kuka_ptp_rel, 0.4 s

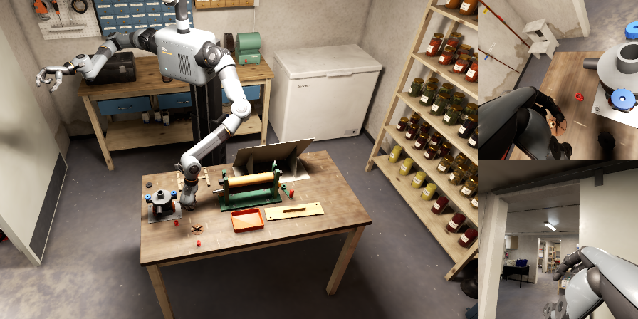R joints -17 76 3 120 -14 -39 126, 594 -420 556, 81 14 -57, 52 -63 58, 23, tips 17 19 124, 26 73 125, 6 44 75, -13 40 66. L joints 28 51 -53 79 44 -54 42, 563 339 123, -33 1 -94, -94 -11 33, 21, tips 16 -21 123, 26 -72 125, 6 -44 75, -13 -40 67. Torso joints 917. Base. Camera 1327 1008 1288, -66 -35 -66, -48 88 1

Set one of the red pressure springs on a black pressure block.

R: GRIP(22.5)
L: PTP_REL {A1 -6.53, A2 -7.06, A3 6.63, A4 -5.51, A5 -15.73, A6 10.93, A7 23.57}
L: GRIP(20.7)
